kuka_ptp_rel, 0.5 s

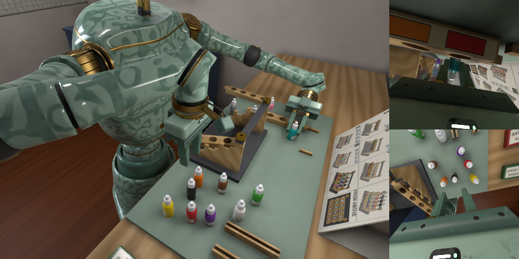R joints 124 57 -96 123 143 -114 104, 429 -235 987, 0 0 -100, 0 -100 0, 36. L joints 73 41 -62 68 150 -83 124, 604 162 868, 0 -87 -50, 100 0 0, 24. Torso joints 227. Base. Camera 621 -536 1347, -40 67 -63, 85 53 2

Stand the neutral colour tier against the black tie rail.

R: PTP_REL {A1 -0.13, A2 -0.14, A3 0.20, A4 -0.05, A5 0.14, A6 -0.15, A7 -0.80}
L: PTP_REL {A1 0.03, A2 0.14, A3 0.01, A4 0.14, A5 0.06, A6 -0.04, A7 0.07}
L: GRIP(36.2)
